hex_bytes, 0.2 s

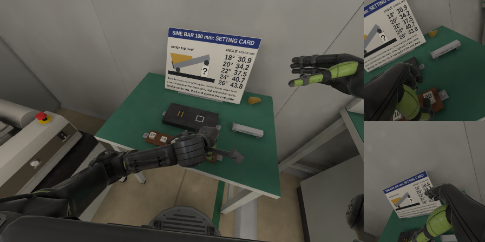R 286 202 323, -80 39 45, 50 4 87, 96, tips 15 -12 123, 21 106 124, 4 106 125, -13 107 122, -28 104 102. L 116 474 254, 27 96 2, -32 11 -94, 21, tips 16 -22 106, 17 -72 107, 6 -43 74, -10 -40 66, -22 -39 60. Base. Camera 1331, 0 78 63, 100 0 0

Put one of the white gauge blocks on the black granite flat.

8008008008008008000008008008008008008008008008008008008008008008007AF8148F87F87E67F2CB48067DF800808821806800800800800800800800800800800800800
